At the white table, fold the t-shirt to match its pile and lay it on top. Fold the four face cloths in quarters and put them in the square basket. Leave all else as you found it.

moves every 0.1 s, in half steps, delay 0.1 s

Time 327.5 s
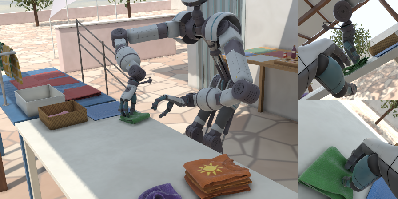C518 R463680753499600498434498425022t521538653i530581655m506581654e444585877 L504684770429556457548583529056t521480653i530404655m506404655e623643713

R521504524503520501500m500498500
R523506523503516501500
R523506523502512499500
R522506521502508499500
R518504518e500500504
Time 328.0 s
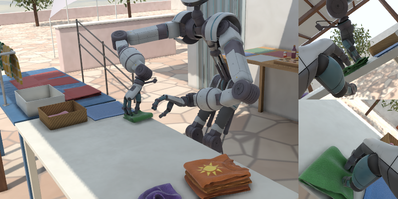C518 R469680759498600499425498433021t521539653i530581655m506580655e444588878 L504684770429556457548583529056t521480653i530404655m506404655e623643713

R512506512500502500500e501498502
hold
R502506504
hold
hold
R504506505502502499500 L496500495
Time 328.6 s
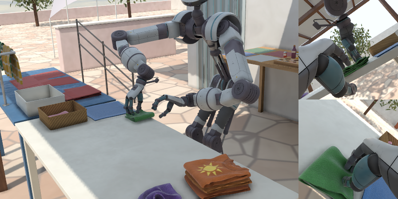C518 R470680760498600498425497434021t521539653i530581655m506580655e444588878 L504684770429556457548583529056t521480653i530404655m506404655e623642713

R509506507 L492500490
R512506508501504497500 L490502487498500501500
R515504509499504498500 L489502485
R515504511500504500500 L487502484
R515504511502504499500 L487502484
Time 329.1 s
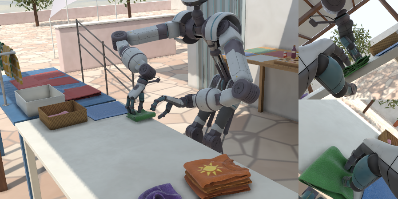C518 R472680762498600498423498436021t521539653i530581655m506580655e445589878 L501684766429555457547583529056t521480653i530404655m506404655e623641712

R512504508502504499500 L489502485499500503500
R509506507500504500500 L491502489
R507506506
hold
L500500500
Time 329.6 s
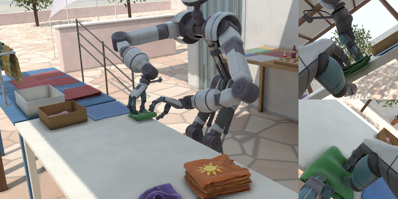C518 R474680763498600498422498438021t521539653i530581655m506580655e445590878 L500684764428554456546584528056t521480653i530404655m506404655e623641712

hold
L499500498
R501504502 L494496496496500506500e490500498
Re499496498 L489492494494500511500
L483494490493500509500
L479496487496500506500
L477496486
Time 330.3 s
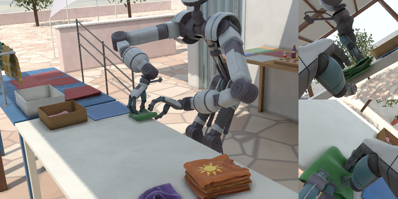C518 R475680763498600498422498438021t521539653i530581655m506580655e445589878 L496683762425548454541588524056t521480653i530404655m506404655e620641712

L474496485
L478496488
L483496490
hold
hold
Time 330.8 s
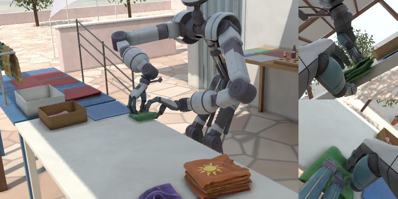C518 R475680763498600498422498438021t521539653i530581655m506580655e445589878 L491681759425547454541588524056t521480653i530404655m506404655e618641712

hold
R498484501501500497500 L499498498
R494462502503500497500
R487448510505496496500e491458521 L497494499
R476444521505492496500t500497500m500502500e489450537 L498492501
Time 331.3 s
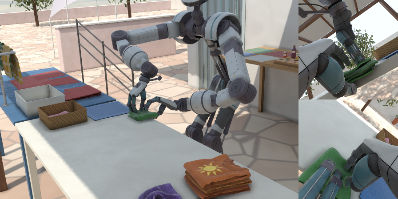C518 R473673764500600500422500437022t521538653i530581655m506579654e444584880 L491681759425547454541588525056t521480653i530404655m506404655e618640711

R464442532504486494500t500494500i500503500m500505500e488448559 L498488501
R454448545504480494500e490452574 L500490500
R446454553503478497500i500503500e491456588 L500492500
R443458556503478497500e495460593 L498492501
R443462561503476497500e501464595 L498492501
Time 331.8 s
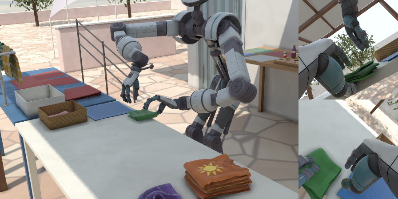C518 R462661775503600504433505426031t521532653i530584655m506584654e441572900 L491678758425548454541588524056t521480653i530404655m506404655e618639711

R442468563504476498500e504468594 L500494500
R445474564502478499500e508474588 L499492498
R450480562501480497500e511480582 L497490499
R456484560501482497500e512484571 L495490498
R459486556502482499500 L495490498e492494497
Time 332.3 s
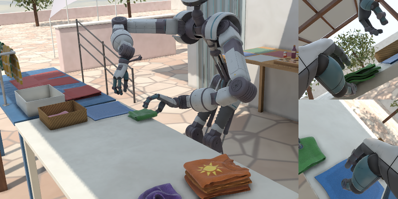C518 R448653792504600506450507413032t521532653i530584655m506584654e444565923 L490676758425548455541588525056t521480653i530404655m506404655e618639710

R465490551502484499500 L497490497
R471492540502488499500 L497492497
R486500523
hold
hold
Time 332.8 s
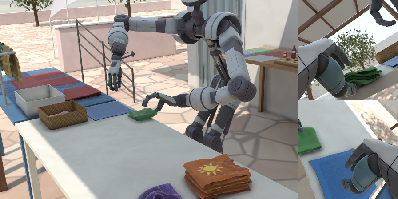C518 R441651802503600508460508409032t521532653i530584655m506584654e446564933 L489674758425547454541588524056t521480653i530404655m506404655e618637710

R499500498
hold
Lt500499500m500501500
L501502502t500495500i500504500m500504500
L503504501t500494500i500505500m500505500
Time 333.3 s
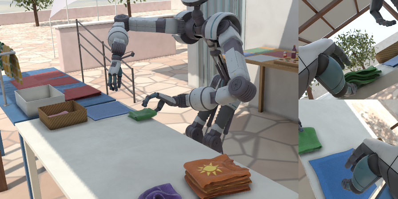C518 R441651802503600508460509409032t521532653i530584655m506584654e446564933 L489674758425547454541588524055t522480653i530404655m506404655e618638710

L502506499i500505500m500505500
L502506499t500496500i500505500m500505500
L501504502t500497500i500505500m500505500
L501504502t500497500i500505500m500505500
L503506501t500497500i500505500m500505500
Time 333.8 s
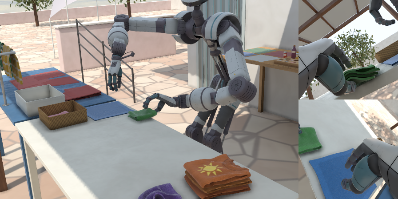C518 R441651802503600508460509409032t521532653i530584655m506584654e446564933 L490676758425547454541588524040t522473653i530412655m506413655e618638710

L503506501t500496500i500505500m500505500
L503506501t500496500i500505500m500505500
Lt500496500i500505500m500505500
L500504500t499496500i500505500m500505500
L500506500t499496500i500505500m500505500
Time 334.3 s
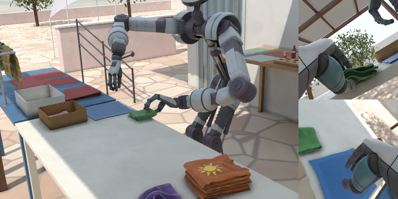C518 R441651802503600508460509409032t521532653i530584655m506584654e446564933 L490677758425547454541588524025t522467653i530421655m506422655e618639710

Lt500496500i500506500m500505500
L502502499t500495500i500506500m500505500
Lt500495500i500506500m500505500
Lt500494500i500506500m500506500
Lt500494500i500506500m500506500
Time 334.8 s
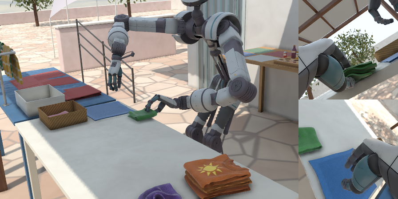C518 R441651802503600508460509409032t521532653i530584655m506584654e446564933 L491678758425548454541588525014t521463654i530429655m506428655e618639710

Lt500492499i500507499m500506499
Lt500491499i500508499m500507499
Lt500495499i500508499m500507499
Li500503499m500507499
Lt501478494i499514495m500507497
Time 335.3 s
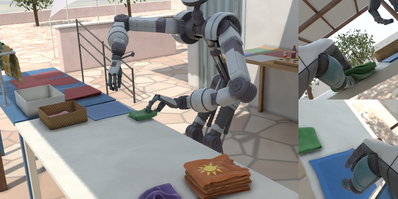C518 R441651802503600508460509409032t521532653i530584655m506584654e446564933 L491678758425548454541588525009t521465655i530435655m506436656e618639710

Lt503463487i498520491m501510494
Lt505453482i498525488m501513492
hold
Li494520490
R500500500 Lt505455482i496525488m503513493
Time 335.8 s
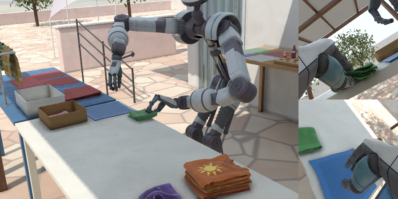C518 R441651802503600508460509409032t521532653i530584655m506584654e446564933 L491678758425548455541588525005t520462655i531437655m504436655e618639711

Li498527487
L497496499m503514493
R496500502 L495482498
R492498506 L490468496502500499500e494486490
R489498509 L484460494503500497500e490478487
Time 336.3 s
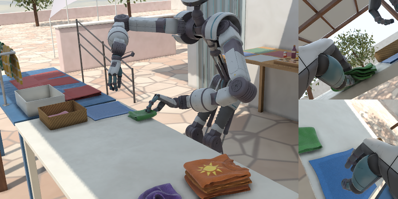C518 R441651802503600508460509409032t521532653i530584655m506584654e446564933 L490675758425548455541588525004t520461655i530436655m505436656e618637709

R486496512 L479456491502500495500t506455481m502515492e490478487
R484494518498502501500 L471452488502500495500e488476486
R482496520496504502500 L465452484503500492500e481476486
R478494524496504502500 L457450481503500492500e478476488
R474494526496504502500 L454454482504500494500e474478489
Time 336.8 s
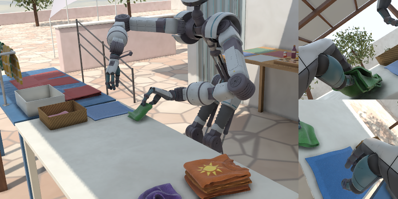C518 R436650806503600506458507409032t521532653i530584655m506584654e448564939 L483663755428553456546585527004t521461655i530437655m509436656e613631706

R471492529494506502500 L450452480504500494500e469476489
R470492532493508503500 L446456479504500494500e466478490
R466490534493508503500 L444458480502500495500e465480493
R466490534493508505500 L446462484502500495500e464482496
R466492534493508505500 L446466486e464482496
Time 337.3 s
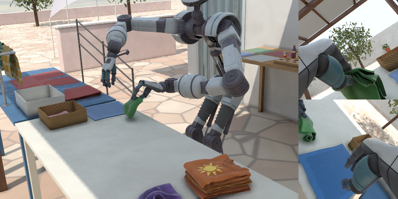C518 R428647815500600500452501412032t521532653i530584655m506584654e452565950 L468651749431558458550581530004t521461655i530437655m509436656e604626704

R467492535493508503500 L448470485501502497500
R468492533493508503500 L452472488501502497500
R469494530495506504500 L455476491501502497500
R472494527495506504500 L459482491501502497500
R479494522495506504500 L466486492e476488499
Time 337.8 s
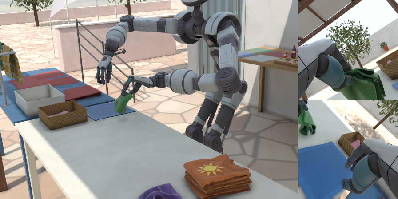C518 R419645823497600495447494416032t521532653i530584655m506584654e456567959 L455644746432561459553579531004t521461655i530437655m509436656e595623704

R488498514 L483494496
hold
hold
hold
hold
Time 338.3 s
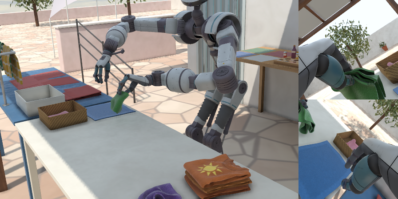C518 R417645825495600493445491417032t521532653i530584655m506584654e457568961 L452643746432561460553579531004t521461655i530437655m509436656e594622704

hold
hold
hold
hold
hold
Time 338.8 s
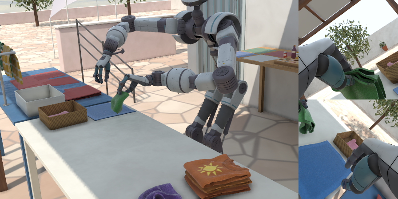C518 R417645825495600493445491417032t521532653i530584655m506584654e457568961 L452643746432561460553579531004t521461655i530437655m509436656e594622704

hold
hold
hold
hold
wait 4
R497498503500504500500 L485492500
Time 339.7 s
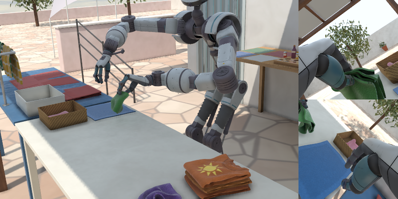C518 R417645825495600493445491417032t521532653i530584655m506584654e457568961 L452643746432561460553579531004t521461655i530437655m509436656e594622704

R492496508500508500500 L468486502
R491494510500508500500 L458482504500502500500
R490494513500508500500 L456482503e463492505
R490492513500510500500e505494507 L451480501e459488506
R491492510500512500500 L448478505e454492510
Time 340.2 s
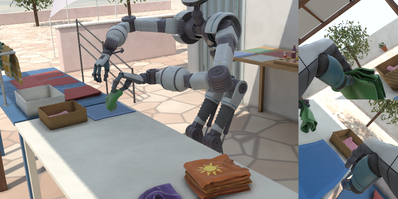C518 R414643828495600493438491422032t521532653i530584655m506584654e458568963 L439638746432561460553579530004t521461655i530437655m509436656e585620705

R491490510498512501500 L443478504500502500500e453492513
R490494513500512500500 L440484506e452494514
R489490511500512500500 L436482507e447494518
R489492511500512500500 L434488508e446496521
R489490511500512500500 L430488510500502500500e445496523
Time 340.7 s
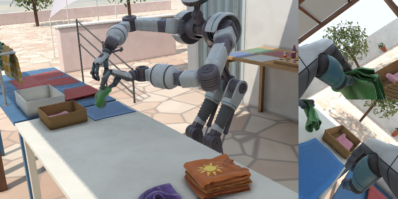C518 R412641831494600494430491429032t521532653i530584655m506584654e459567964 L424634748431562461554579530004t521461655i530437655m509436656e570619710

R491490510500512500500 L428490510e444496526
R490490508500512500500 L425492512500502500500e441494529
R489490509500512500500 L423494513e440494534
R491492510500512500500 L423496513e441494535
R493492509500512500500 L421494513500502500500e440494538
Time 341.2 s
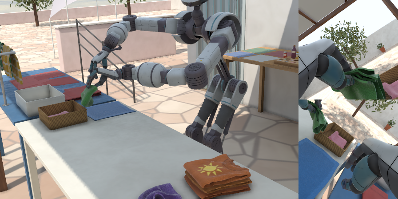C518 R409638834493600494422491438032t521532653i530584655m506584654e460567965 L403632751431562462554579530004t521461655i530437655m509436656e554617718

R494494507500510500500 L421496513e441494540
R493492505500510500500 L421496513e442492542
R495494504500508500500 L422500511e443492545
R497496503502506499500 L422500511e443492550
R499498503500504500500 L422502511e444490552
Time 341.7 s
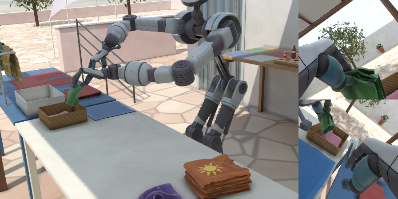C518 R408637835493600495417492445032t521532653i530584655m506584654e460566964 L379631754431562463555578530004t521461655i530437655m509436656e537615731

R501498502500504500500 L423504508e444490554
R499498503500504500500 L425504507e446490557
R498498501501504502500 L427504507e447488561
L432506504498502501500e451488559
R502500499500502500500 L438508502e456488560
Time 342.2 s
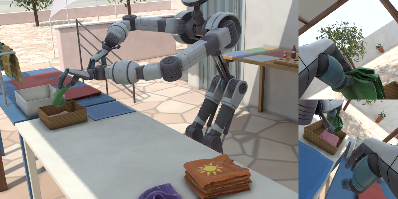C518 R407636836492600495415491447032t521532653i530584655m506584654e459566964 L361632756431562463555578529004t521461655i530437655m509436656e523612747

L444508502e457488559
R500498500 L448510500e460490560
L456518499e464492558
L462526496e466486560
L468530496e468484559
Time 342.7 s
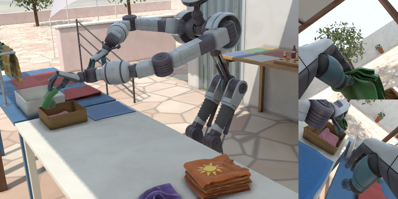C518 R407636836492600495415491448032t521532653i530584655m506584654e459566964 L346637755431562463555579529004t521461655i530437655m509436656e512608763

L474528496e471492555
L486516497e484498535
L495504498e495498513
Le499498503
hold
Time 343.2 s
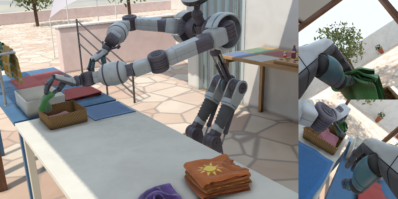C518 R407636836492600495415491448032t521532653i530584655m506584654e459566964 L343640755431562463554579529004t521461655i530437655m509436656e508607771

hold
hold
hold
hold
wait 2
L498512501
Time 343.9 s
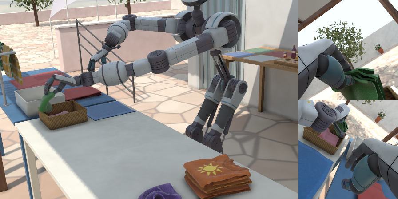C518 R408636836492600495415491448032t521532653i530584655m506584654e459566964 L343640755431562463554579529004t521461655i530437655m509436656e508607771

L498522501
L498528501
L500528500
L512530504501500497500
L525528507504500494500
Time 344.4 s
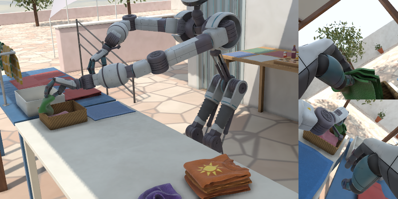C518 R407636836492600495415491448032t521532653i530584655m506584654e459566964 L343647755431562463555579529004t521461655i530437655m509436656e508610774

L531526507504500490500
L532524508506500489500
L532526510508500488500e520508455
L532528510507500486500
L530528509506500484500
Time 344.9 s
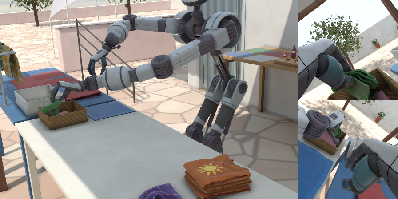C518 R408636836493600495415491448032t521532653i530584655m506584654e459566964 L352654758437570466561572533004t521461655i530437655m509436655e515614762

L530528509508500484500
L529524507508500484500
L525522509509500485500
L522520506509500485500
L518520508508500484500
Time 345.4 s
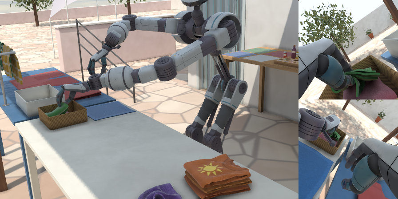C518 R408636836492600495415491448032t521532653i530584655m506584654e459566964 L361662760449581472571558539004t521462655i530437655m509436655e519615756

L515516505508500484500
L512512504508500484500e497484493
hold
hold
hold
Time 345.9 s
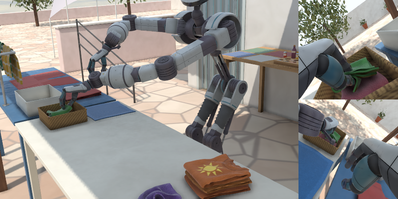C518 R408636836492600495415491448032t521532653i530584655m506584654e459566964 L364665762457587477577549541004t521462655i530438655m509437655e518613755

hold
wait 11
L495492498498500505500
L488480498496500510500
L484474498493502514500
L484470498491502515500
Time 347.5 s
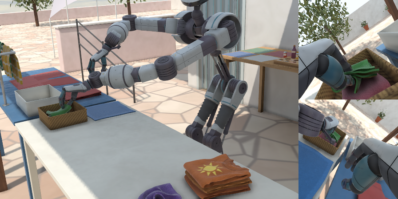C518 R407636836492600495415491448032t521532653i530584655m506584654e459566964 L362662761453584475574554540004t521462655i530437655m509436655e518613755

L483468496490500517500
L481462495491500519500
L482458494489500520500e495494504
L487454495489500520500e497492499
L497446497491500519500e504494490
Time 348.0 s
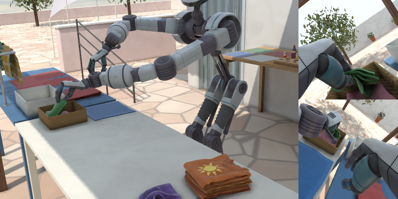C518 R407636836492600495415491448032t521532653i530584655m506584654e459566964 L356650759438571467563570533004t521461655i530437655m509436656e517613756

L506440498492500516500e509492479
R502500499500498500500 L512436497491500515500e512488471
L517442495492500512500e515490468
R502500499500496500500 L522458495495500509500e519494468
R501500497500496500500 L529474492498500505500e524500464
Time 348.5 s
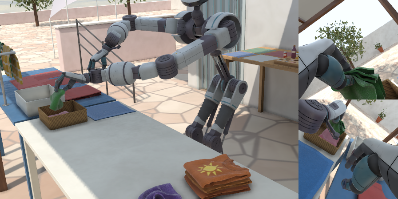C518 R408636836493600495416491447032t521532653i530584655m506584654e459566964 L359635758431561462554579529004t521461655i530437655m509436656e521610749

R505502496500494500500 L544486492498500505500e534504456
R507504495500492500500 L558488489
R508504494502490499500 L572488490499500503500
R513508495501490497500 L580492490e556510437
R514506492499488498500 L582492489499498503500e558506441
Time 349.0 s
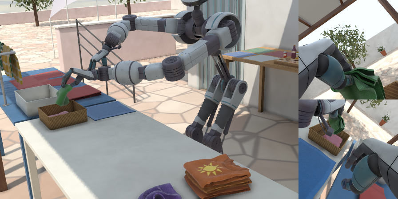C518 R410637834494600495420492440032t521532653i530584655m506584654e459566964 L377631756429558461551581528004t521461655i530437655m509436656e533612734

R514506492500488500500 L583494491e557506446
R514508492502488499500 L581498492e557508450
R516510491503486497500 L578504489e555510455
R516508487501486497500 L573504489498498501500e553508461
R520510485501486497500 L572506491e553506465
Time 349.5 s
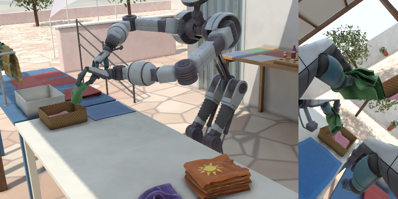C518 R414639832496600496428494431032t521532653i530584655m506584654e459567964 L398630753428557460550582528004t521461655i530437655m509435656e549614721

R524512484503484497500 L572506491e553506467
R525510483505484496500 L572508491e554506469
R526512480505484496500 L572510491e553508471
R526510480504484498500 L570510490e552506474
R526512480504484498500 L566512492500498500500e550508475
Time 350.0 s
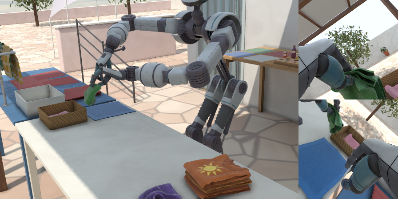C518 R421643827499600499440498420032t521532653i530584655m506584654e457566960 L418632751428557459549582528004t521461655i530437655m509435656e564616712

R526510480501484497500 L564512493e549506477
R529512481501486497500 L563512495e548506480
R527510482500486500500 L560510494e547504483
R530512483500484500500 L559516497498498501500e546508485
R527510482500486500500 L557516496499498503500e542506487
